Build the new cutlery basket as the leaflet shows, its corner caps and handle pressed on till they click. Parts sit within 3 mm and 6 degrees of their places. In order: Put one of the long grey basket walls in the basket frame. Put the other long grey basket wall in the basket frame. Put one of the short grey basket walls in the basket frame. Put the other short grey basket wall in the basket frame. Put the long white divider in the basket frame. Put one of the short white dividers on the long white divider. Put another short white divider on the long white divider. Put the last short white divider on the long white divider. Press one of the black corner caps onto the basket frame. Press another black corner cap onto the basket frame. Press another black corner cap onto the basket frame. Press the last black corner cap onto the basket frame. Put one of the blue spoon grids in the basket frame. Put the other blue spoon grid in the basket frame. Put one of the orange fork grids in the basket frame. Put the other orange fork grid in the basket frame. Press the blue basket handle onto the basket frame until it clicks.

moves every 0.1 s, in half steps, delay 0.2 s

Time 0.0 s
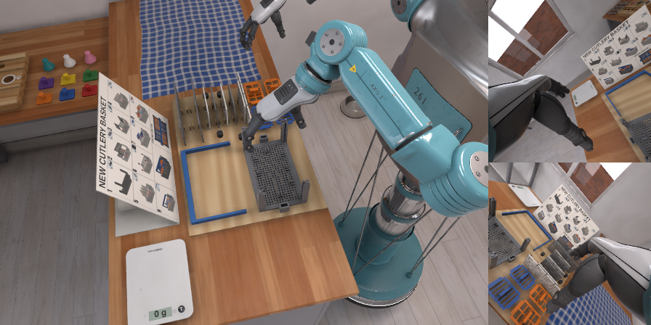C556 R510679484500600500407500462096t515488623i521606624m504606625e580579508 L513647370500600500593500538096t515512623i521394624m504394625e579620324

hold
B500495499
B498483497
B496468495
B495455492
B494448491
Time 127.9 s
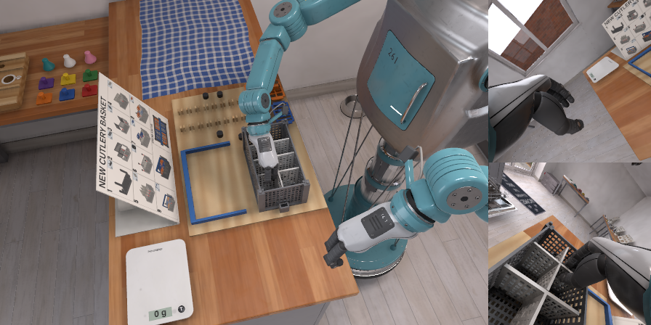C556 R511730398503600491517491402003t516537625i522555626m503556625e528668490 L543657312500600500594500533040t515481624i521426625m504426625e634634309

Rt499495500
Ri499504500m501503500
hold
hold
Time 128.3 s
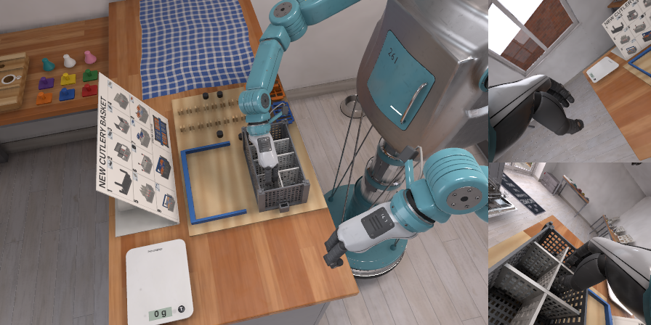C556 R511731398503600491517491402016t516531625i522563626m503563625e528668490 L543657312500600500594500533040t515481624i521426625m504426625e634634309

hold
R500484500
R500464500t500499500m500501500
R495438510502504499500t500494500i500506500m500506500
R490418524502510499500
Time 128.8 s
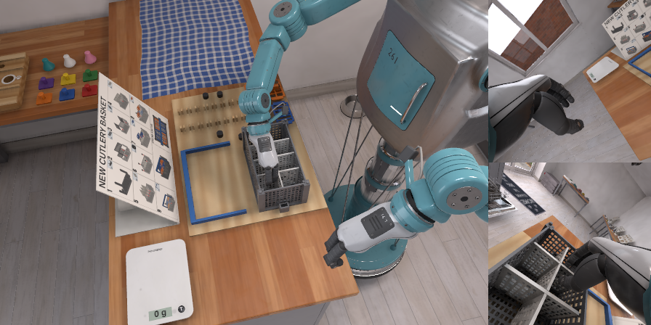C556 R511728398503600491517490402017t515531624i521563626m504563625e527666491 L543657311500600500594500533040t515481624i521426625m504426625e634634309

R480422552502516499500t500495500
R468440578502522501500e488458582
R461462597504526501500e497464592
R458480601504528499500e506472592
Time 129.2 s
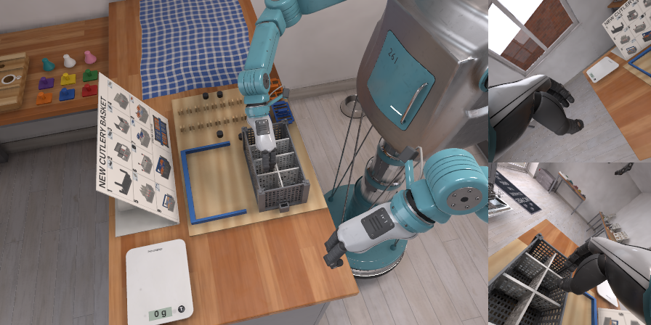C556 R508713405502600492508492401028t515525624i521569626m504569625e523657503 L543657311500600500594500533040t515481624i521426625m504426625e634634309

R457496602504530499500e515482587
R457504602504532499500e519486582
R458518601506532498500
R462534598506532498500
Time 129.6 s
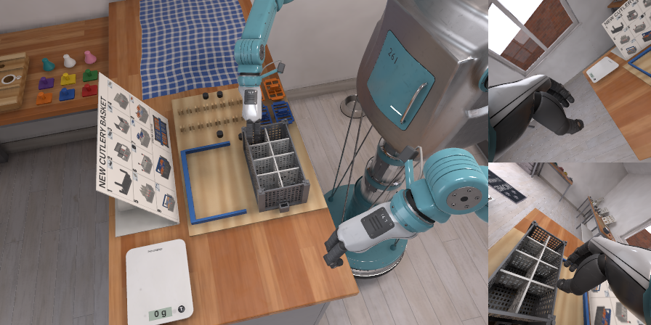C556 R499709427500600494487494401029t515525624i521569626m504569625e526652522 L543657311500600500594500533040t515481624i521426625m504426625e634634309

R467558580504530499500
R474580562504528501500
R483592536504526501500
R494592514504522499500
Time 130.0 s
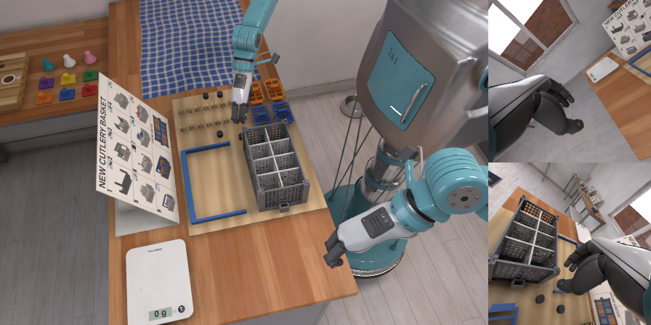C556 R491719446500600497464497407029t515525624i521569626m504569625e531655532 L543657312500600500594500533040t515481624i521426625m504426625e634635309

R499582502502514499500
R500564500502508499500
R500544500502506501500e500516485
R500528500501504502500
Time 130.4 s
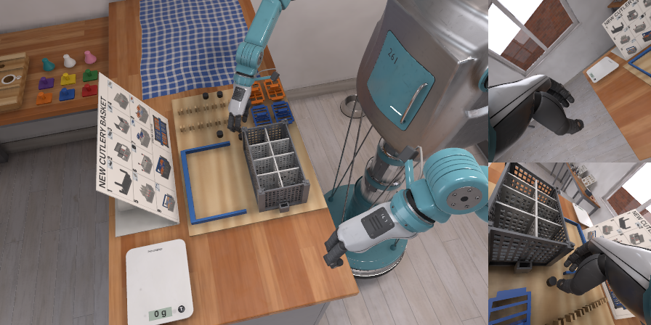C556 R490738449501600500452500413029t515525624i521569626m504569625e532663529 L543657311500600500594500533040t515481624i521426625m504426625e634635309

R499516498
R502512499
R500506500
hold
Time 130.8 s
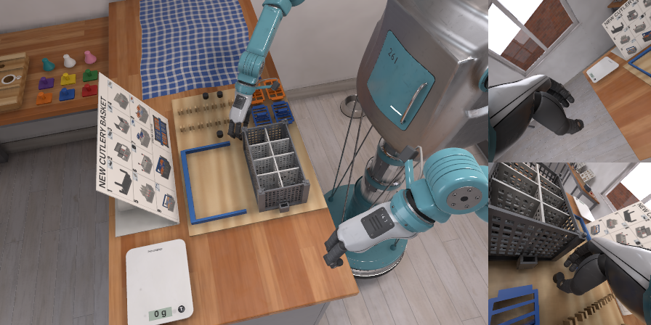C556 R490742449500600500450500413029t515525624i521569626m504569625e532664528 L543657312500600500594500533040t515481624i521426625m504426625e634634309

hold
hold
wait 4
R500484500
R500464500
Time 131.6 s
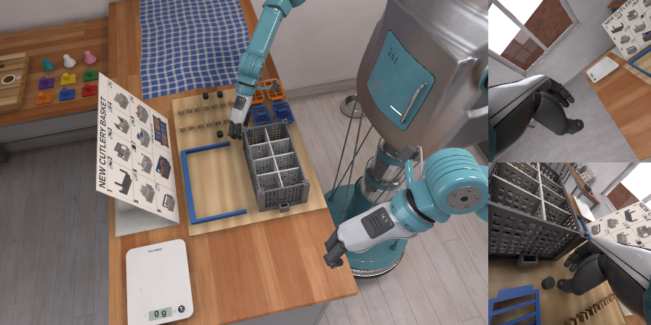C556 R490743449500600500450500413029t515525624i521569626m504569625e532665528 L543657312500600500594500533040t515481624i521426625m504426625e634634309

R502438501
R507420502500498500500
R515414508500488500500
R524428512501474498500
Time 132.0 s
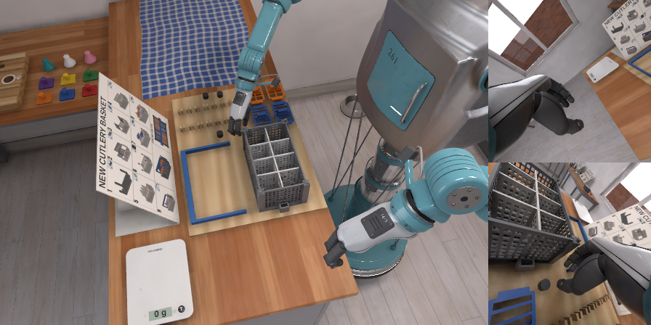C556 R490733449499600500450500413029t515525624i521569626m504569625e532660532 L543657311500600500594500533040t515481624i521426625m504426625e634634309

R527486513501458498500
R524544512499450498500
R517574510500460500500
R507572504500474500500
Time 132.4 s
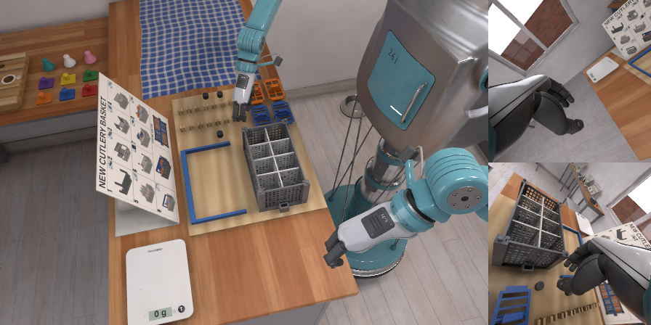C556 R495725452500600500471500404029t515525624i521569626m504569625e533656535 L543657312500600500594500533040t515481624i521426625m504426625e634634309

R504558501e498524480
R502544499500496500500
R501532498
R501522498
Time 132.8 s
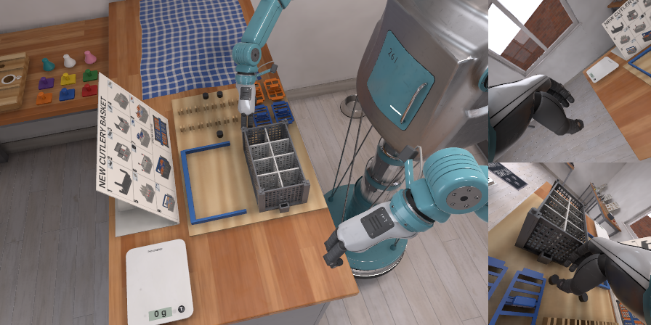C556 R497738453500600500486500401029t515525624i521569626m504568625e533662531 L543656312500600500594500533040t515481624i521426625m504426625e634634309

R499512498
R499508498m500502500
hold
hold
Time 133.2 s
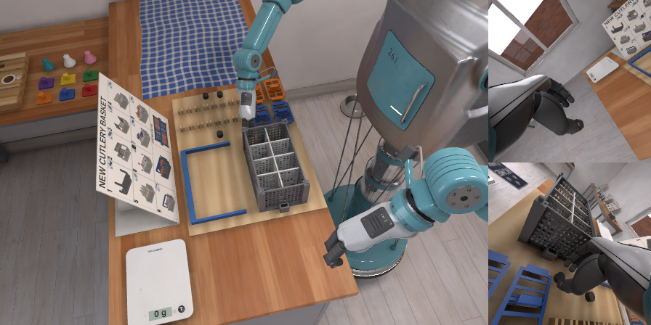C556 R497742453500600500487500401028t515525624i521569626m504568625e533664530 L543657312500600500594500533040t515481624i521426625m504426625e634634309

hold
R499512498m500503501
R499524498
R499526498
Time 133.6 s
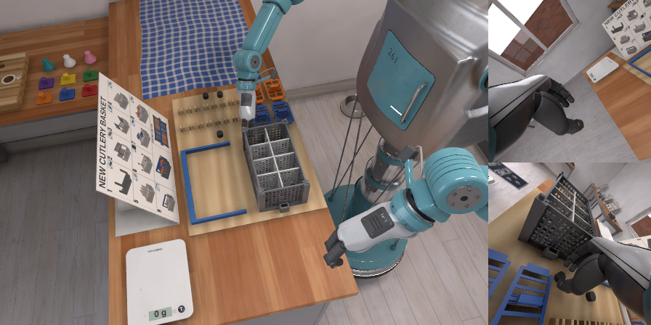C556 R497744453500600500487500401029t515525624i521569626m504568625e533664530 L543657312500600500594500533040t515481624i521426625m504426625e634634309

R499522498m500502500
R499514498
R499508498
R501506498
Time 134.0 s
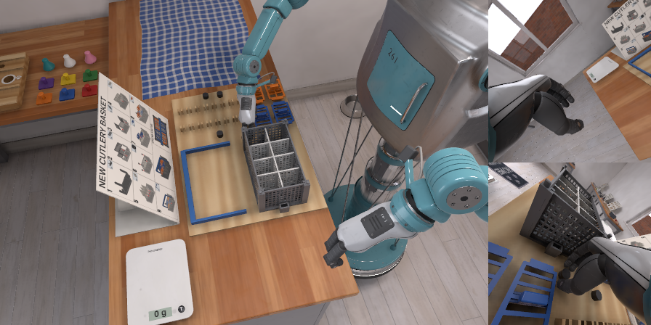C556 R496748453500600500487500401029t515525624i521569626m504569626e534667528 L543657312500600500594500533040t515481624i521426625m504426625e634634309

hold
Rm500501500
Rt500503500i500496500m500498500
Rt500505500i500493500m500495500
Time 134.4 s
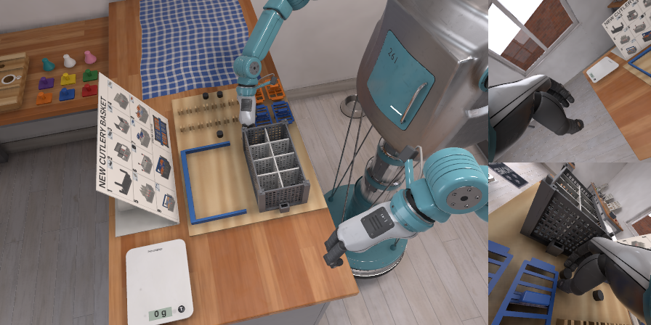C556 R496749453500600500486500401029t515525624i521569626m504569625e534667528 L543657312500600500594500533040t515481624i521426625m504426625e634634309

R500500500t500505500m500495500
Rt500505500i500493499m500495500
Rt500504500i500493500m500495500
Rt500499500i500498500m500495500
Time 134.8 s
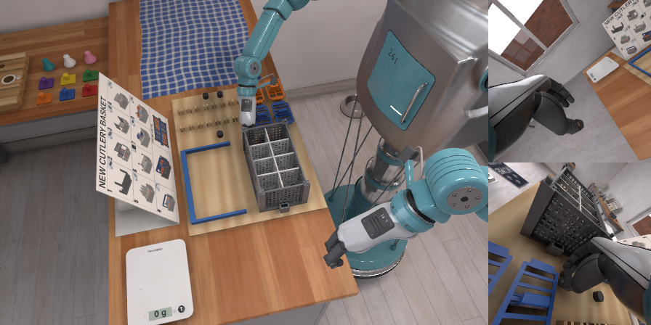C556 R497749452500600500487500401018t515530625i521562626m504564625e534667528 L543657311500600500594500533040t515481624i521426625m504426625e634634309

Rm500494500
Rt500506498i500495498m500499499
Rt501512497i500493498m500499499
hold
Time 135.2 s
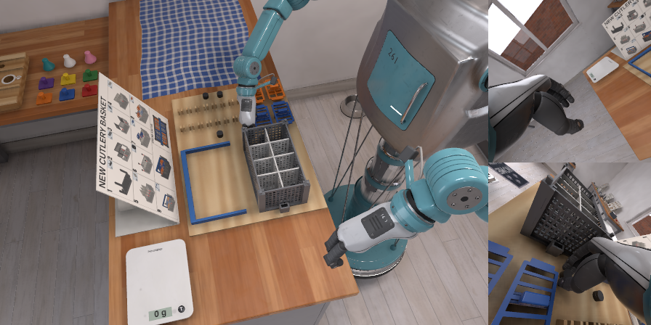C556 R496749453500600500487500401016t515528625i521560626m504560626e534667528 L543657311500600500594500533040t515481624i521426625m504426625e634634309

R500496500
R500480500m501498499
R499460498i499493498
R499432498
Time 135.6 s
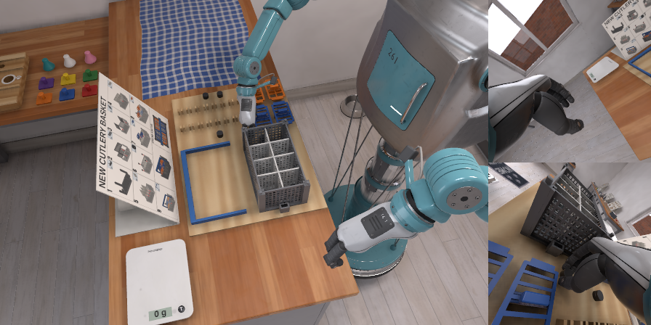C556 R496747453500600500487500401015t515531624i522560626m504561626e533666529 L543657312500600500594500533040t515481624i521426625m504426625e634634309

R501408498500498500500m500497498e493450525
R507396488t501511497i499492497e489444520
R517400472500498500500t501512497m500496498
R533420449500496500500t501513497i499491497
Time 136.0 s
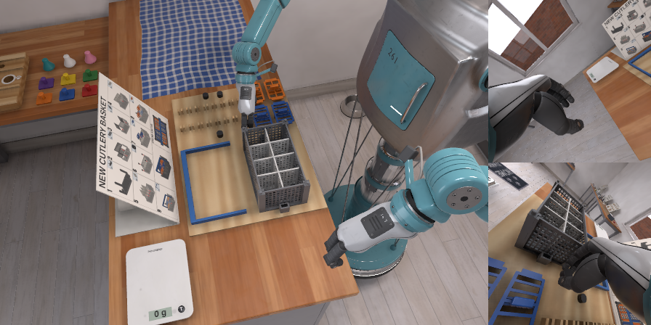C556 R497730451499600500487500401015t515531624i521559626m504561625e532657533 L543657312500600500594500533040t515481624i521426625m504426625e634634309

R546440428
R554460414i500492497
R556474407500496500500
R558486406
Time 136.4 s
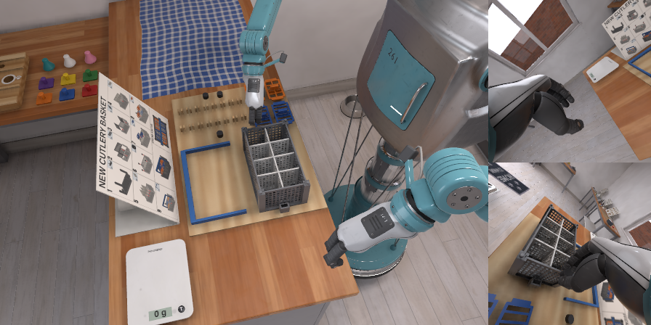C556 R506716438499600500489500401014t515531625i521559626m504561625e528653528 L543657312500600500594500533040t515481624i521426625m504426625e634634309

R558494406499496498500e478508425
R560498406e481506420
R560500406500498500500
R560502404498496501500
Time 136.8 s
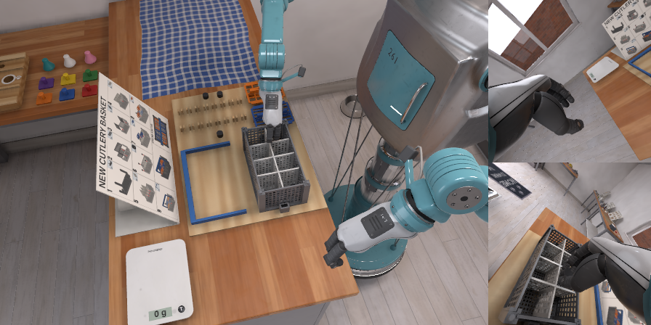C556 R518714418500600500492501400014t515531625i522559625m504561625e524654512 L543657312500600500594500533040t515481624i521426625m504426625e634634309

R558502406
R554504414500498500500
R549506424
R539508439
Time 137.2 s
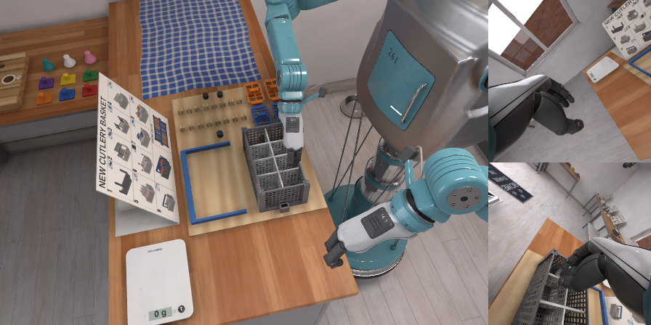C556 R531715398500600501494501400014t515531625i522559625m504561625e523658494 L543657312500600500594500533040t515481624i521426625m504426625e634634309

R528508454
R519510472498498501500
R510512485
R504510493
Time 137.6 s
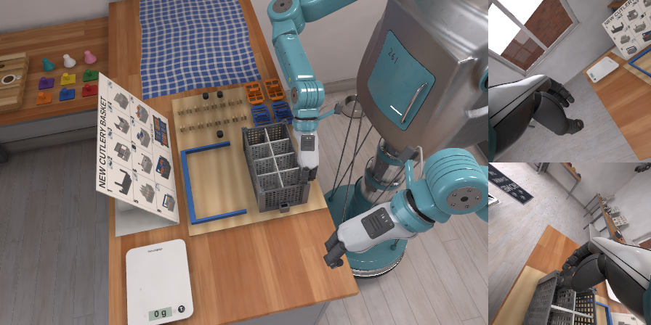C556 R537716388500600501494501400014t515531625i522559625m504561625e526661483 L543657311500600500594500533040t515481624i521426625m504426625e634634309

R501508498
hold
R500502500
hold
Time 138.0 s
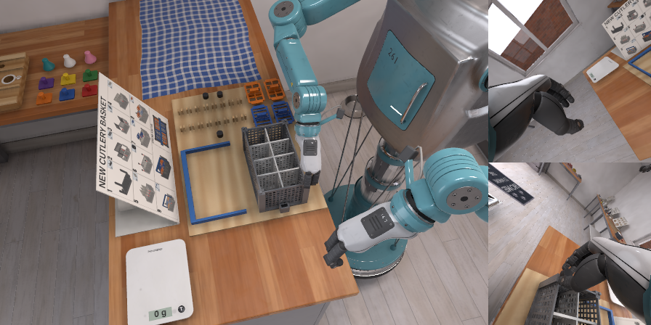C556 R538718387500600500495500400014t515531625i522559625m504561625e526662482 L543657312500600500594500533040t515481624i521426625m504426625e634634309

hold
R500502500t502518494i499489496m500495499
R502506499t503519494i499488496
R504510499500502500500t503520493m500494498
R502512499i499487495
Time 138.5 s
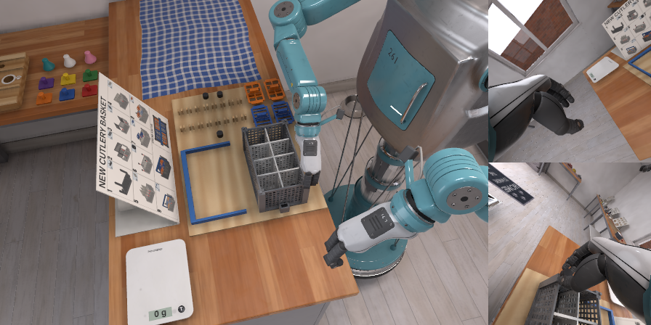C556 R538719387500600500495500400013t515532624i522559625m504561625e527662482 L543657312500600500594500533040t515481624i521426625m504426625e634634309

R500512500e499498498
R500512500
R500510500
hold
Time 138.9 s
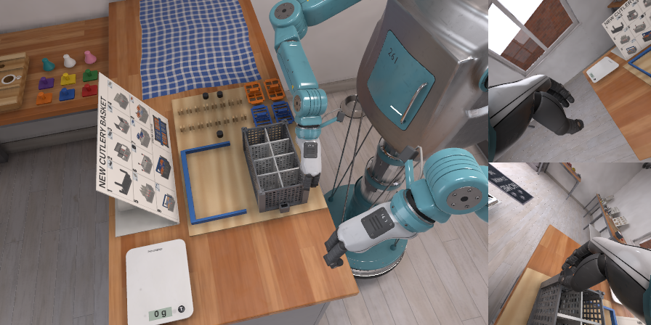C556 R538721387500600500494500400012t516533624i522559625m504561625e527663481 L543657312500600500594500533040t515481624i521426625m504426625e634634309

hold
hold
R500506500t501519493i498486495m501493497
R500512500
